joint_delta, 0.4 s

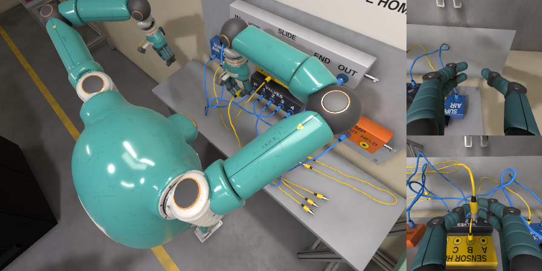R joints 115 47 -75 108 107 -90 -6, 390 -33 1082, 7 0 -100, -4 100 -1, 9, tips 0 -14 145, 12 13 146, -12 12 146. L joints 100 105 -75 132 105 -83 -40, 341 328 1058, 13 0 -99, 0 100 0, 25, tips 0 22 145, 12 -20 146, -12 -21 146. Torso joints 474. Base. Camera 11 -368 1675, 26 44 -86, 72 -68 -13

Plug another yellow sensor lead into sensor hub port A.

R471413479308447500383491t500521489i500483492m500483492 L499499499500500501500501t500500500i500500500m500500500 B500500500
